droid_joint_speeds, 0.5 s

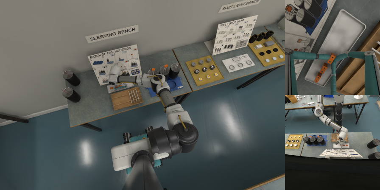R joints 66 6 -96 68 70 -74 -118, 601 60 -13, 0 0 -100, -100 -6 0, 9, tips 0 -14 165, 6 8 163, -6 8 164. Torso joints 439. Base. Camera 35 -18 1158, 35 -9 -93, -24 -97 0

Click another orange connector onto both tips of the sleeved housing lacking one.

[0.04, 0.05, 0.02, 0.11, 0.01, -0.05, 0.04, 1.00, 0.000, 0.016, -0.013, -0.012, -0.013, -0.010, 0.010, -0.011, -0.008, 0.000, 0.000, 0.000, 0.000]
